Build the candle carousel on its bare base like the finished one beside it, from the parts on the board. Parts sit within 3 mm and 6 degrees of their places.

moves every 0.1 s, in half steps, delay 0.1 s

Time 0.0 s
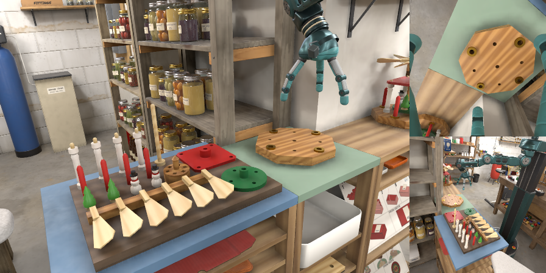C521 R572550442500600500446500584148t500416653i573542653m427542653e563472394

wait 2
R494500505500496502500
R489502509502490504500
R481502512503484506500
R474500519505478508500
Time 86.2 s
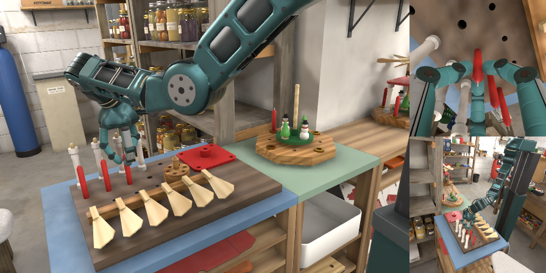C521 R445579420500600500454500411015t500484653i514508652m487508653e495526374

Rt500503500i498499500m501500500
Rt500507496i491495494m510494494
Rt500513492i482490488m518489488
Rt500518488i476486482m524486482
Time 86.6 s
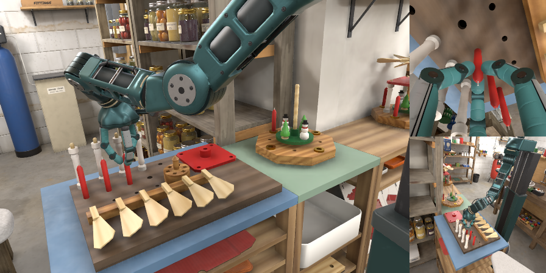C521 R445579420500600500454500411011t500487653i512507653m488507653e495526374

R502496500i478487484m523487483
R502478500t500517490
R504462504i478488485
R513460511500502500500m522487484
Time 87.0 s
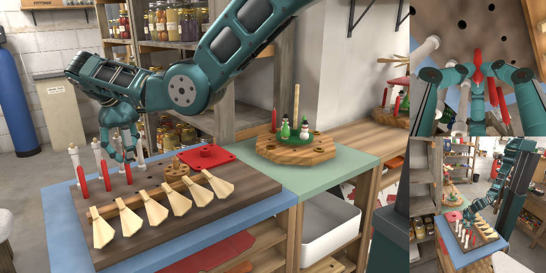C521 R445578420500600500454500411008t500488651i511506651m490506652e496526374

R531466521500504500500
R554472536500506500500
R574474548500508500500
R587478555498510500500
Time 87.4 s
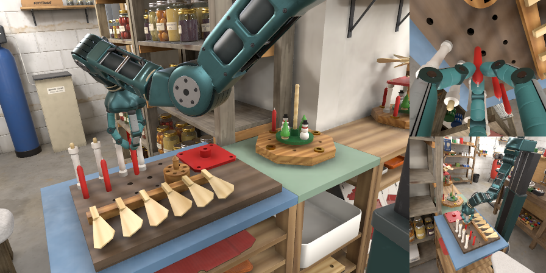C521 R451570424499600500452500412008t500488651i511506651m490506652e499527376

R591480556498510500500
R591482556500510498500
R591482554500510498500
R593482554500510500500
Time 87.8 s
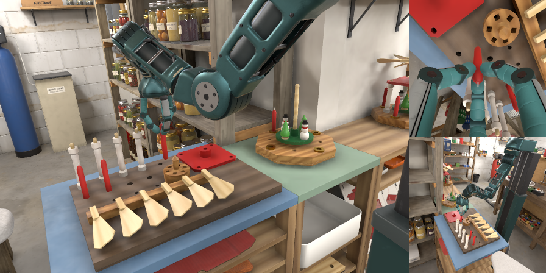C521 R470565437499600500445499416008t500488651i511506651m490506652e508531382

R593484554500510500500
R595484554500510498500
R594484552500510498500
R594486552500510500500
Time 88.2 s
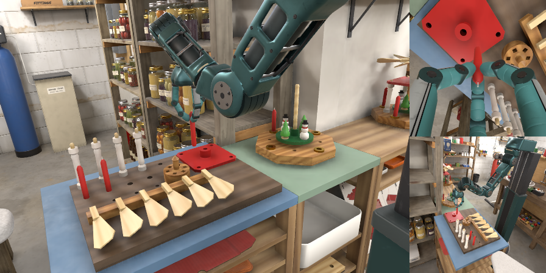C521 R491562448499600499439499421008t500488651i511506651m490506652e517533388

R593486554500510500500
R593484554500510498500
R592484552500510498500
R595484554500510500500
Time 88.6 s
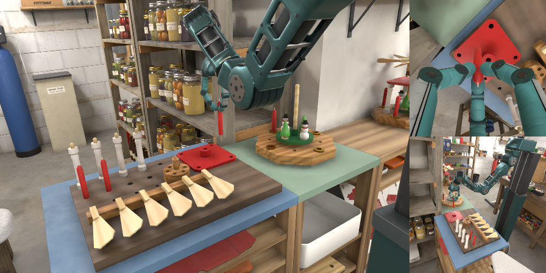C521 R511559460499600498433498425008t500488651i511506651m490506652e525531395

R595486554500510500500
R595484554500508500500
R592484552500508498500
R592484552502510498500
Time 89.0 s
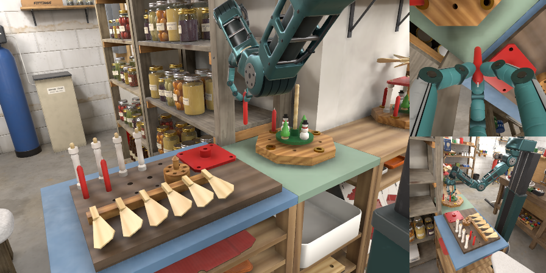C521 R531555471499600498428498430008t500488651i511506651m490506652e534527403

R594486552502510500500
R594490550502508500500
R596496548502508500500
R599504539502510500500
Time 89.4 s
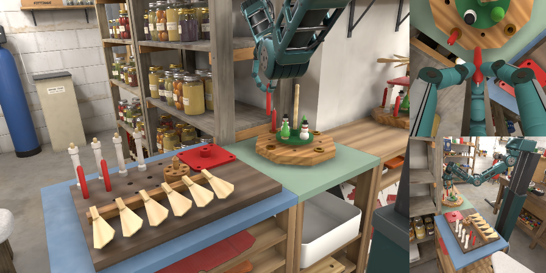C521 R551553483499600498424498435008t500488651i511506651m490506652e544520412

R602514527502510500500
R600526509502510500500
R596536491502508500500
R588544476502508500500
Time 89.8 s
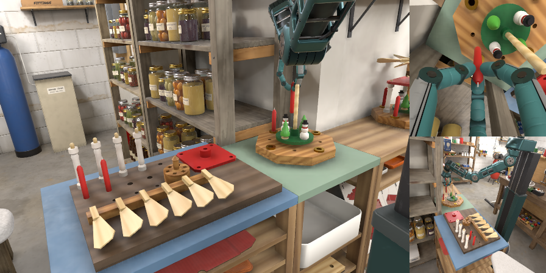C521 R573556489499600499419498441008t500488651i511506651m490506652e555515416

R575548471504506498500
R550542478504504498500
R527532487
R509518495
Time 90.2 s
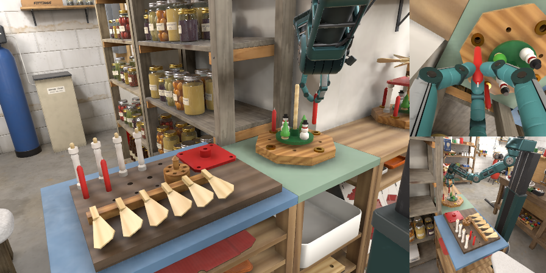C521 R589565484499600500417499444008t500488651i511506651m490506652e562520411

hold
hold
hold
hold
R500512500
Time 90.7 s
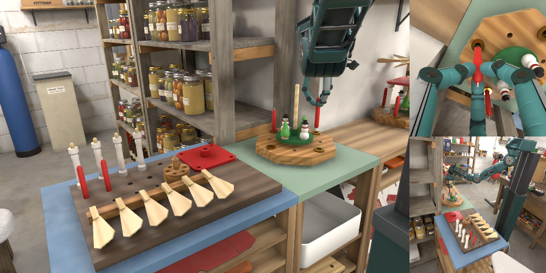C521 R590567484499600501417500445008t500488651i511506651m490506652e563521410

R500526500500500502500
R500530500
R500526500
R500524500
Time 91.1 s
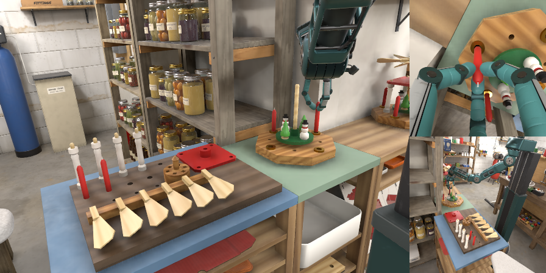C521 R590572484498600501417499445008t500488651i511506651m490506652e563522409

R500524500
R500522500
R500520500
R500512500
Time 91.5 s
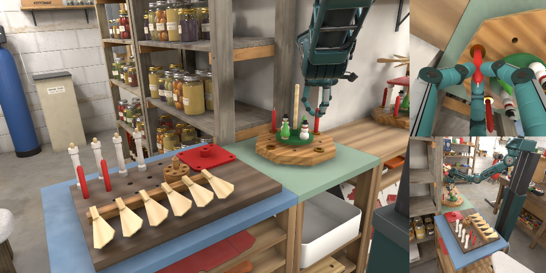C521 R590577484498600501417499445008t500488651i511506651m490506652e563522409

hold
Ri478489485m523488484
Ri478489485m523488484
Rt500512494i483491490m518491489
Rt500504498i494497497m506497497
Rt500499500i501500500m499500500
Rt500499500
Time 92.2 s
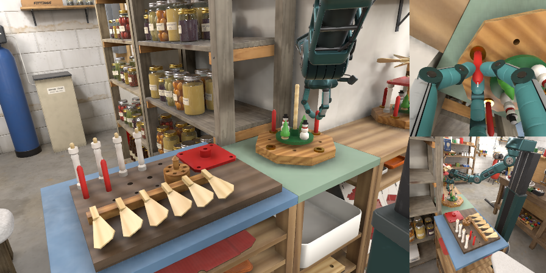C521 R590578484499600501417499445010t500487652i512507652m489507652e563522409

Rt500498500i501501500m499501500
Rt500498500i502501500m498501500
Rt500494500i505503500m494503500
Rt500493500i506504500m493504500
Rm495503500
hold
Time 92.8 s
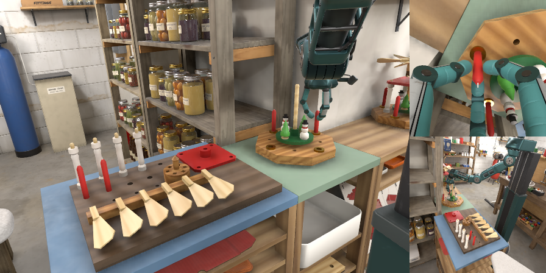C521 R590579484498600501417499445021t500481652i516509652m484509652e563522409

R500496500
R500480500
R498460500
R496444498
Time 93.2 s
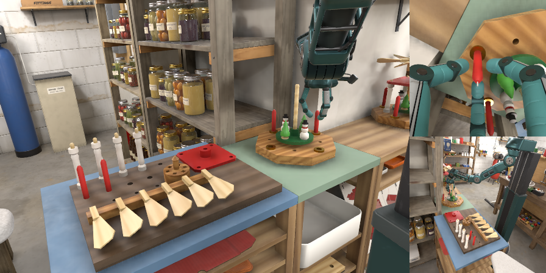C521 R590577484499600501417499445027t500478652i519511652m481511652e563522409

R492432497498498500500
R477420491498496500500t500500501i500500501
R460410482500492500500
R445412474500490500500
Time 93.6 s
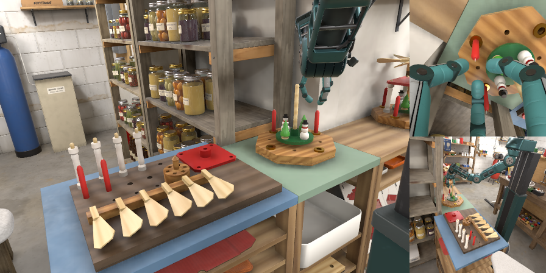C521 R588562483499600501417499444027t500478652i519511652m481511652e562521410

R434418469498490500500
R424432464498488500500
R415450461498488500500
R407474458498488500500
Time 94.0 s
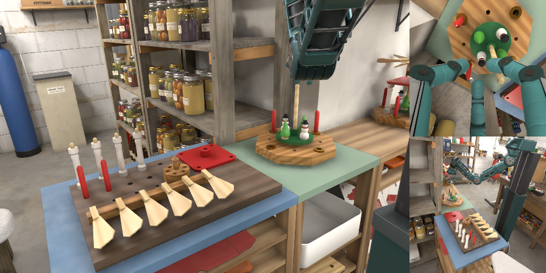C521 R574545476499600501422500437027t500478653i519511653m481511652e556523409

R400492455498488500500
R398506455498488500500
R399514457500488500500
R399522457500488500500
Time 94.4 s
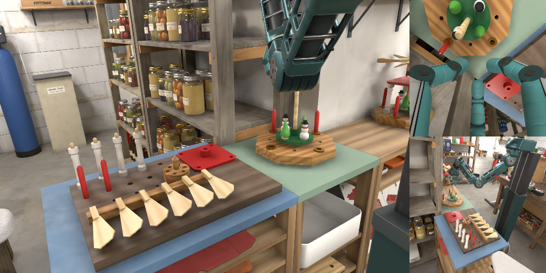C521 R554542467499600501428500430027t500478653i519511653m481511652e545528405

R401524459500490500500
R401526459500490502500
R399526459500488502500
R399526459500488500500
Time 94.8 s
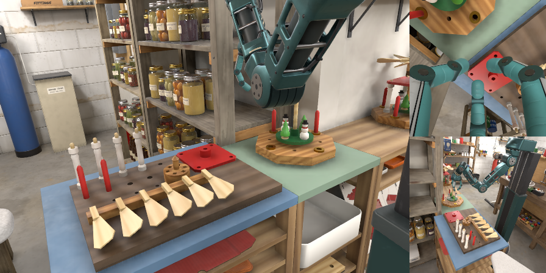C521 R532547458499600502434501425027t500478653i519511653m481511652e535533396

R401524459500490500500
R401524459500490500500
R399522459498490500500
R401522457498490500500
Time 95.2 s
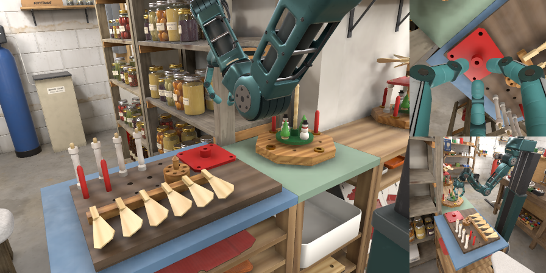C521 R510552449500600502441501420027t500478653i519511653m481511652e526536388

R401520457500490502500
R401520457500492502500
R401520457500492500500
R400520455498492500500
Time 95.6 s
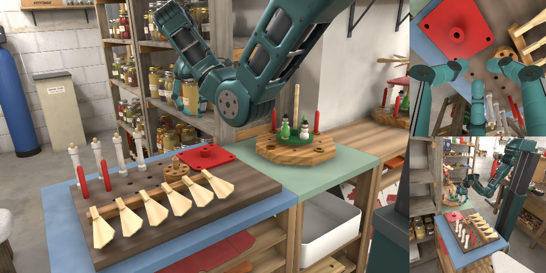C521 R489557439499600502446501416027t500478653i519511653m481511652e517536382

R400518455498492500500
R400518455500494502500
R400518453500494502500
R402516453498494500500
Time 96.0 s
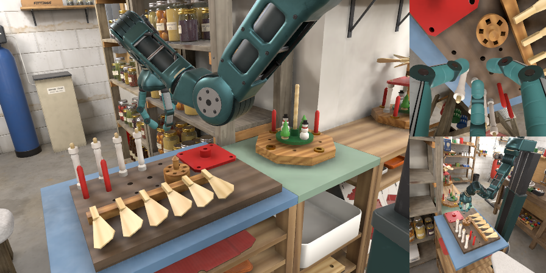C521 R467561429500600501451501413027t500478653i519511653m481511652e506532378

R402516455498492500500
R402516455
R405518456500494502500
R422522465500494502500
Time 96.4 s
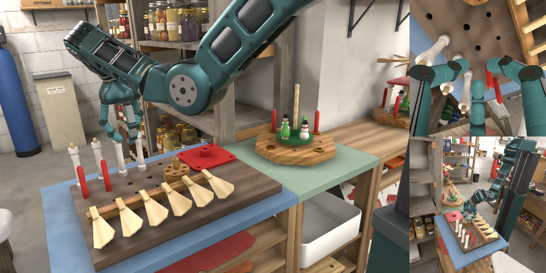C521 R446565419500600500455500411027t500478653i519511653m481511652e494525374

R445526474
R472538485498498500500
R491548495
R500548500
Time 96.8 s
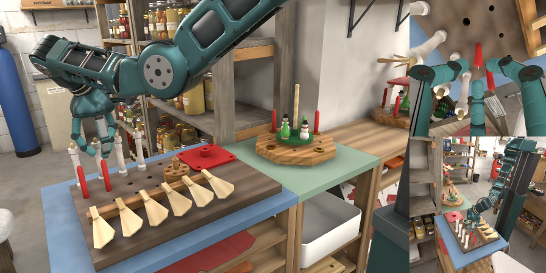C521 R433571413500600500458500409027t500478653i519511653m481511652e486517372

R500540502
R500524500
hold
hold
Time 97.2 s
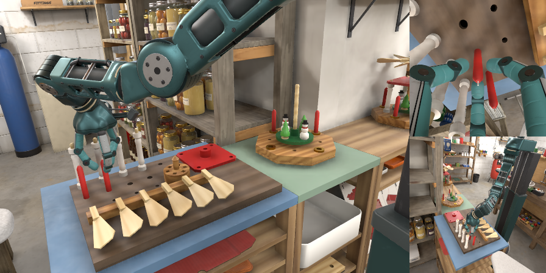C521 R433579413500600500458500409027t500478653i519511653m481511652e486517372

hold
Rt500504500i497498500m502499501
Rt500506500i495497500m504498501
Rm504498500
Rt500506500i495497500m505497500
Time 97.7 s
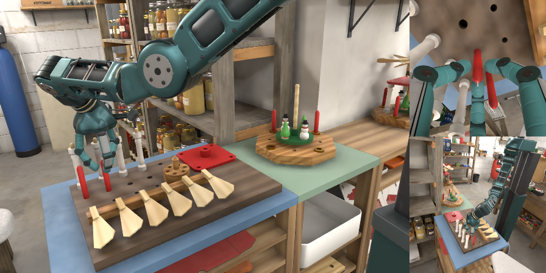C521 R433579413500600500458500409021t500482653i516509653m483510653e486517372

Rt500506500i495497500m506497500
Rt500506500i495497500m505497500
Rt500506499i495497499m506497499
Rt500505497i494496496m506496496
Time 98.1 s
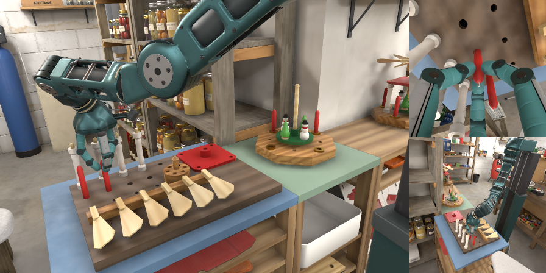C521 R433579413500600500458500409011t500488653i512507654m487507654e486517372

Rt500511493i485491490m516491490
Rt500518489i477487483m523487483
R500496502t500519489i476486483m525486483
R500480502m524486483
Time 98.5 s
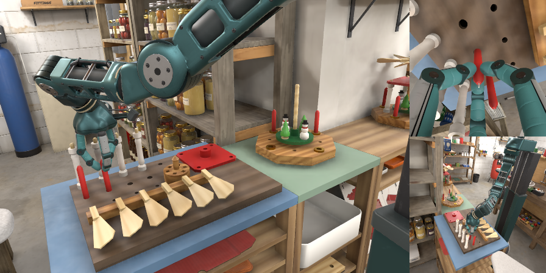C521 R433579413500600500458500409008t500489652i511506652m489507652e486517372

R504462502
R515458506
R532464515500502500500
R559470527500504500500
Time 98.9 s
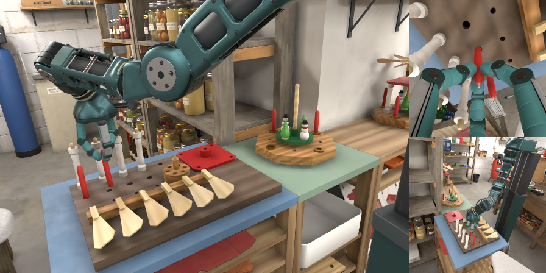C521 R435572414500600500458500409008t500489652i511506652m489507652e488519372

R583474539500506500500
R596476546500506500500
R598476547500506500500
R598478547502506500500
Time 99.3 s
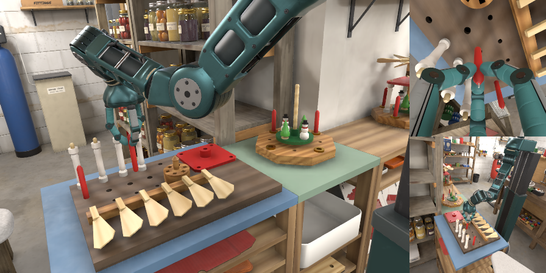C521 R453566422499600500454500411008t500489652i511506652m489507652e498527375

R600482545502506500500
R601488543500506500500
R601492543500506498500
R603496541500506498500
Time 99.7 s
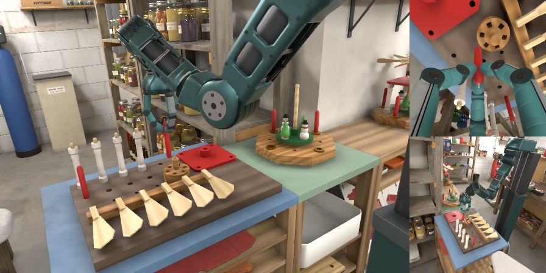C521 R474563432498600501450500413008t500489652i511506652m489507652e510534378

R603500539500506498500
R603502537500506500500
R603502537500506500500
R605502538500506498500
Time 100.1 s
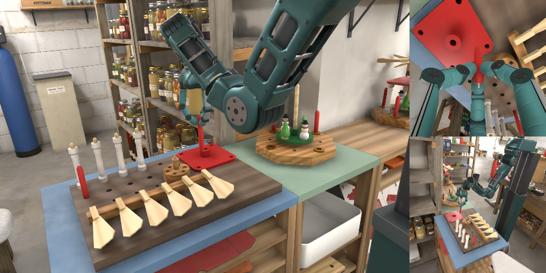C521 R497563441499600500446499416008t500489652i511506652m489507652e521538381

R605502538500506498500
R603502539500506500500
R605504536500508500500
R605504536502508498500
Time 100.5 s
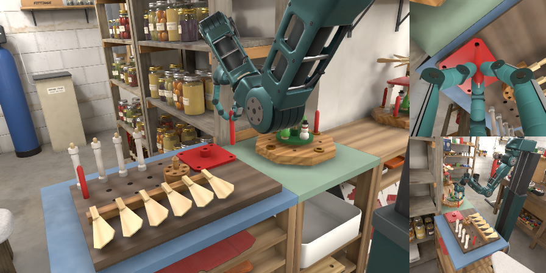C521 R519563449499600500442499418008t500489652i511506652m489507652e531540383

R603502537502506498500
R594504534500506500500
R584506531
R559514522500504500500
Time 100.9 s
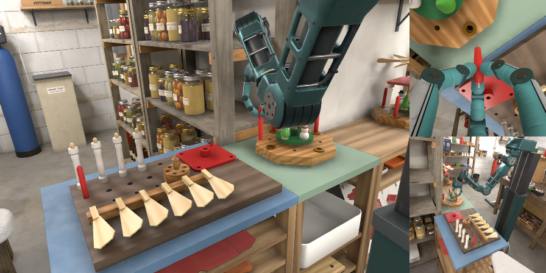C521 R541564457499600500438499421008t500489652i511506652m489507652e540540387

R531518511
R510514503
hold
R500500500
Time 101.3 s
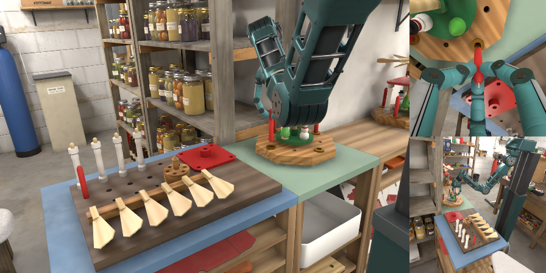C521 R547567459499600500437499422008t500489652i511506652m489507652e544540388

hold
R500502500
R502514500
R502526500500500502500
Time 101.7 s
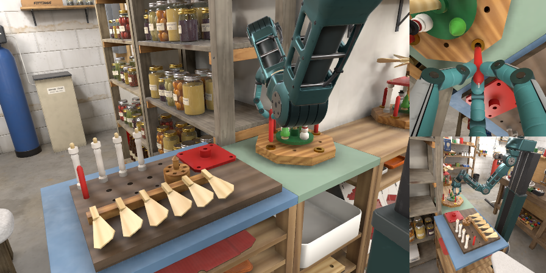C521 R547568459499600500437499422008t500489652i511506652m489507652e544540387

R502530500
R502526500
R500526500
R500526500
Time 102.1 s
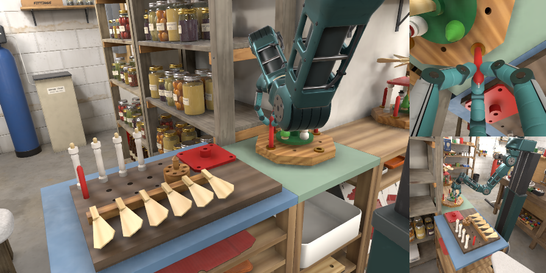C521 R547574459498600500437498422008t500489652i511506652m489507652e545541385

R500524500
R500520500
hold
R500504500
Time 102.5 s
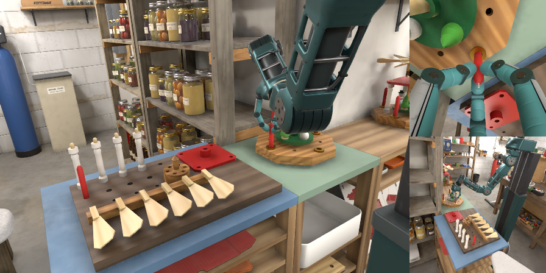C521 R547578459498600500437499422008t500489652i511506652m489507652e545542384

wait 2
Rt500514493i482490489m519489488
Rt500505498i494497497m507496497
Rt500499500i501500500m499500500
Rt500499500
Rt500498500i501501500m499501500
Rt500498499i502501499m498501499
Rt500494500i505503500m495503500
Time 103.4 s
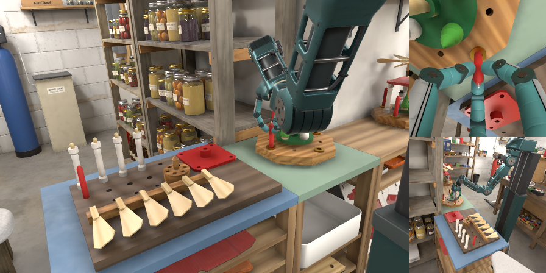C521 R547578459498600500437499422012t500487653i512507653m487508653e545542383

Rt500491500i507504500m493504500
Rm495503500
Rt500496500i503502500
R500496500
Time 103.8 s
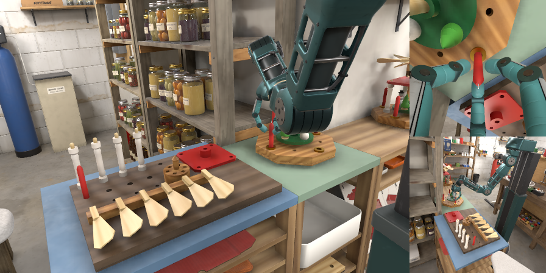C521 R547579459498600500437499422026t500479652i518511652m481511653e545542383

R500478500
R500460500
R498450500
R490452497498498500500
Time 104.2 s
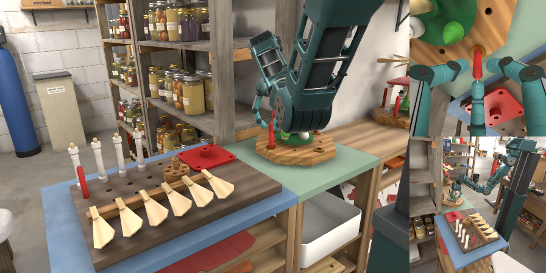C521 R547574459498600500437499422028t500478652i519511652m480511652e545542385

R466464486498494500500
R439478477500492500500
R414488467500488500500
R401494461500486500500
